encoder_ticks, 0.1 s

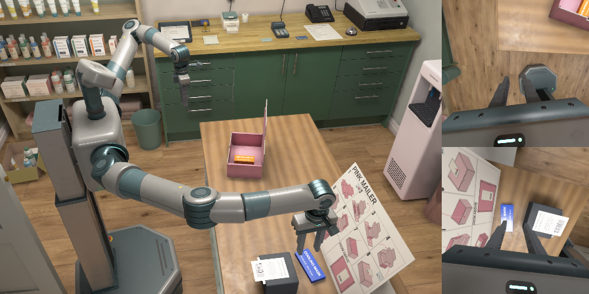R joints 116 55 -121 53 -73 91 -92, 653 -645 146, 0 0 -100, -100 7 -1, 48. L joints 133 56 -114 127 115 -86 67, 444 285 190, 0 0 -100, 3 -100 0, 34. Torso joints 632. Base. Camera 174 -1274 1192, 22 74 -63, 96 -29 -1
3366,2676,672,2647,1216,3085,997,48,3558,2690,746,3496,3357,1064,2807,34,632,0,0,2048

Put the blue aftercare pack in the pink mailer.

3367,2675,671,2649,1216,3085,1000,48,3557,2692,745,3494,3356,1063,2803,34,632,-15,-35,2088
